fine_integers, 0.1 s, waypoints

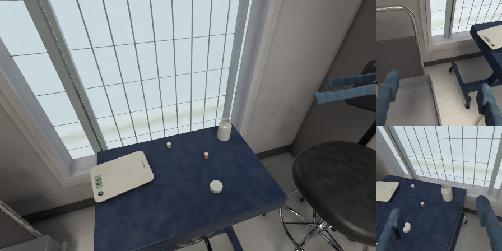R 431 -536 1153, 73 42 -55, 47 -88 -6, 115. L 255 563 1085, 76 -21 -62, -34 -93 -11, 123. Camera 99 -26 1435, 72 -24 -65, -31 -95 0
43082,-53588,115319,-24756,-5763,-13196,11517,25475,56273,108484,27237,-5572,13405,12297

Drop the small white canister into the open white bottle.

44839,-52138,113856,-24750,-5731,-13209,8400,27974,56028,108949,28324,-3961,12903,8400
